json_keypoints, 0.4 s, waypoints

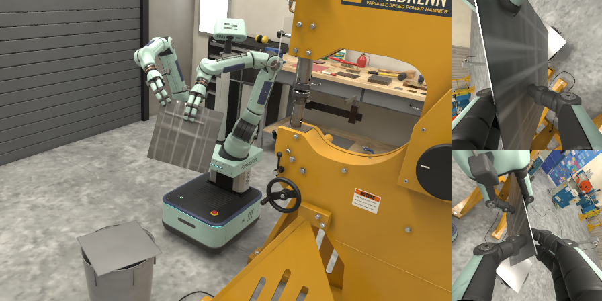R 525 55 1030, 23 77 -60, 78 22 58, 0, tips 0 -11 176, 15 10 178, -15 9 178. L 486 170 968, 66 21 -72, -60 -43 -68, 0, tips 0 11 176, 15 -7 177, -15 -8 177. Camera 1869 1319 1635, -76 -51 -42, -58 81 8
{"right": {"points": [497.7, -36.7, 1101.9, 517.3, 53.2, 1024.3, 532.9, 57.6, 1035.9], "thumb": [0.0, -10.6, 176.0], "index": [15.2, 10.0, 177.7], "middle": [-15.2, 9.5, 177.5]}, "left": {"points": [406.3, 144.4, 1053.8, 480.1, 165.8, 961.1, 492.0, 174.3, 974.7], "thumb": [0.0, 11.5, 175.7], "index": [15.2, -7.5, 177.1], "middle": [-15.2, -7.7, 177.3]}}

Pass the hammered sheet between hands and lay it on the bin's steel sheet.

{"right": {"points": [475.2, 3.4, 1117.2, 501.9, 69.1, 1019.9, 517.4, 75.7, 1030.6], "thumb": [0.0, 14.7, 161.6], "index": [15.2, -8.6, 168.1], "middle": [-15.2, -7.9, 168.6]}, "left": {"points": [397.5, 173.6, 1025.3, 472.0, 164.3, 931.2, 484.5, 175.4, 942.1], "thumb": [0.0, -14.1, 161.8], "index": [15.2, 7.8, 169.6], "middle": [-15.2, 8.3, 169.7]}}
